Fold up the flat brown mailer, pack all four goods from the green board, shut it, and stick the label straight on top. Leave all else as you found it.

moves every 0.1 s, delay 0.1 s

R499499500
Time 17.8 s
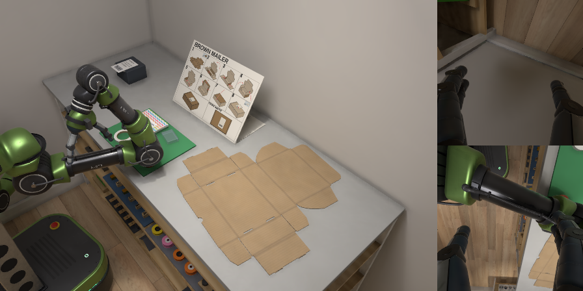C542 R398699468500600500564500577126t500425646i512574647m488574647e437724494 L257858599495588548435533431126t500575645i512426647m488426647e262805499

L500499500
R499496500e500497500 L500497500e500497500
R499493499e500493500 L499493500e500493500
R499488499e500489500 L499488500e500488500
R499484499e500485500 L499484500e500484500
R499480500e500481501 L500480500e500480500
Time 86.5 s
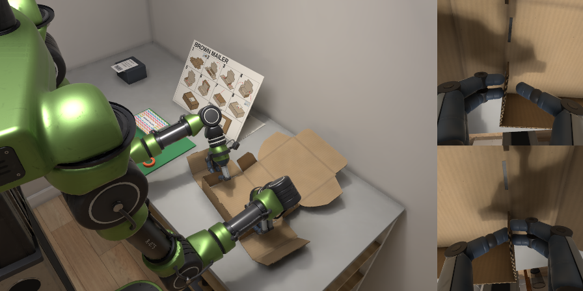C542 R532747426491599494551499414000t500493628i512507631m488508629e476696365 L502741477503600497551496414016t500517629i512484630m488484630e414697453

L517480494495497472500
L514491496495496472500
L507500498496495475500
L502508500498496482500
Rt500511493i500487490m500490496 L500510500
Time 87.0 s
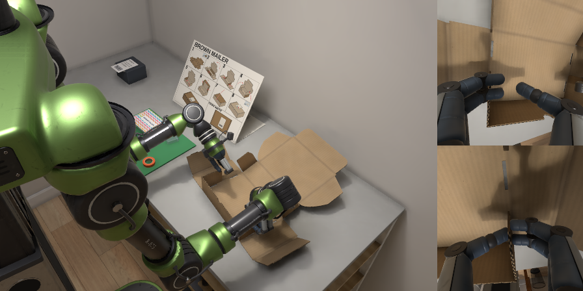C542 R532747426491599494552499414000t500493628i512507631m488508629e476695365 L508735475539592492549472418016t500517629i512484630m488484630e404699448

Rt500503498i500496497m500497499 L499508500
Rt500499500i500501500m500501500 L499505500m500499501
Rt500498500i500502500m500502500
Rt500497500i500503500m500503500 Lm500497502
Rt500496500i500505499m500504500
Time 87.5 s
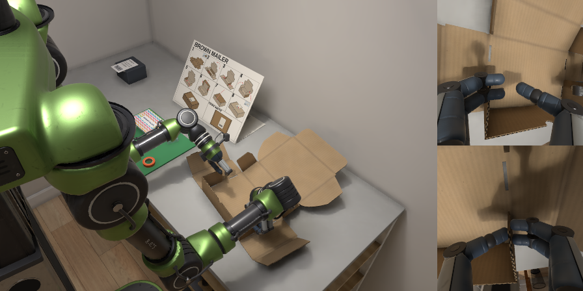C542 R532748426491599494551499414001t500491628i512509632m488510629e476696365 L508737476545589493549469418015t500517629i512484630m488486629e402699447

Rt500492500i500508499m500508501 Lm500497502
Rt500494500i500506499m500505501 Lm500496503
Rt500496501m500503501
Ri500501500
R500495500t500494501i500506500m500505501 Lm500496503
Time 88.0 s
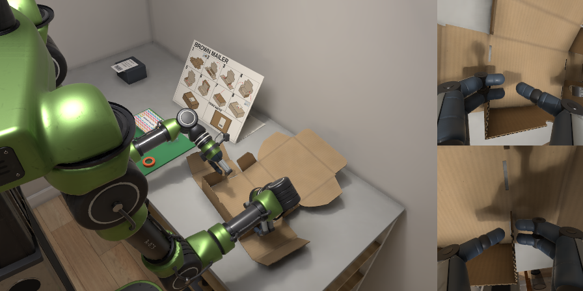C542 R532748426491599495551500414015t500484629i512516630m488516630e475696364 L508737476544589493549469418015t500517629i512484630m488485630e402699447

R501480501t500493500i500507500m500507500 Lm500495502
R507465503500500501500t500494500i500506500m500506500 Lm500495502
R521458510499500502500
R536459517498500503500i500501500
R549466526497500504500
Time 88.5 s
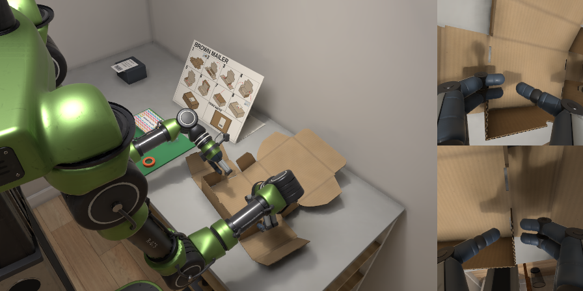C542 R536738428490599494552500414029t500477629i512523631m488522630e482693369 L508737476544589493549469418016t500517629i512484630m488483631e402699447

R553476530497500504500t500505500i500495500m500495500
R547491528498500503500 Lm500498501
R537506523499500502500
R523519515t500505498i500496499m500497499 Lm500499501
R513525509t500501500i500499500m500499500
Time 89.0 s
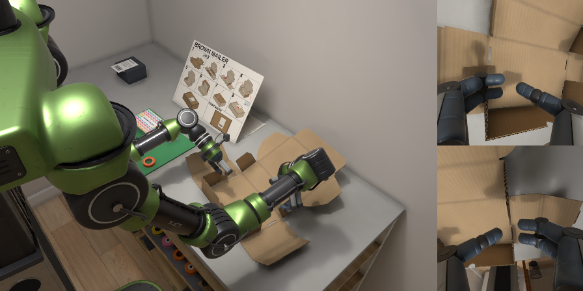C542 R554733439485598491552500414020t500481629i512518631m488518630e501680381 L508737476544589493549469418017t500517629i512484630m488483631e402699447

R505520504
R501511502500500499500m500500501 Lm500499501
Lm500499501
hold
Lm500499501
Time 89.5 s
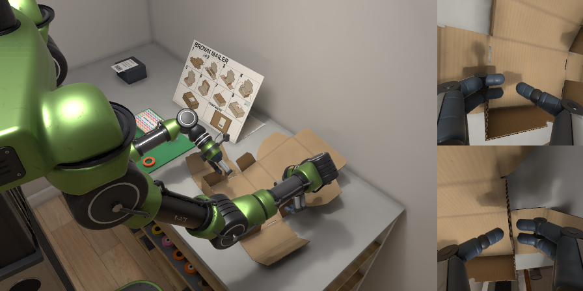C542 R557739440485598491551500414018t500482629i512517630m488517631e502679382 L508737476544589493549469418016t500517629i512484630m488484631e402699447

Lm500499501
hold
R500499499 Lm500499501
R501499500
hold
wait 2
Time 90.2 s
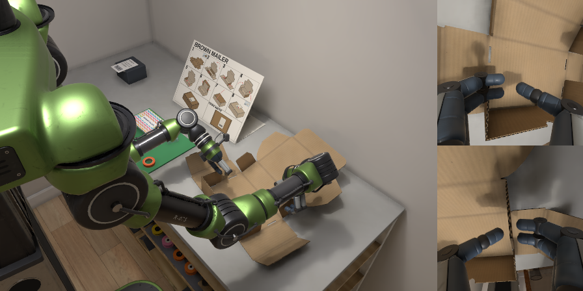C542 R557739441485598491552500414018t500482629i512517630m488517631e503679382 L508737476544589493549469418016t500517629i512484630m488485631e402699447

Ri500499500m500499500
Rt500505500i500495500m500495500 Lm500498501
hold
Ri500495500m500495500
Rt500505500i500495500m500495500
Rt500505500i500495500m500495500
Rt500505500i500495500m500495500
